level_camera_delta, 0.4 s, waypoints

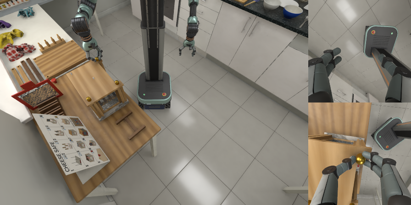R -392 692 751, 0 100 1, 64 -1 77, 13, tips 0 -16 145, 12 14 146, -12 15 146. L 263 905 1020, 0 100 0, -100 0 0, 90, tips 0 54 145, 12 -53 147, -12 -53 147. Base. Camera 1734, -2 86 51, 100 2 0

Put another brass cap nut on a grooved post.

R500500501499597500487t500510496i500492497m500490496 L500500500500500500499t500500501i500500500m500500500 B500500500
